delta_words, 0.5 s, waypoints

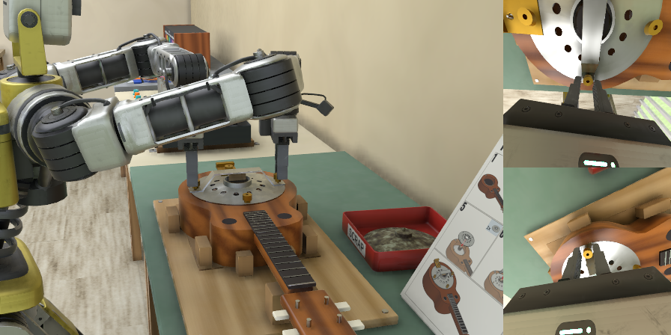R 60 385 1152, 0 100 0, 7 0 -100, 23. L -115 385 1112, 0 100 0, 8 0 -100, 23. Base. Camera 485, 0 31 95, 100 0 0

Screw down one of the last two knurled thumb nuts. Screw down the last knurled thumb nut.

R left 3 away 4 ccw 53 L right 3 near 5 ccw 53 B500500500
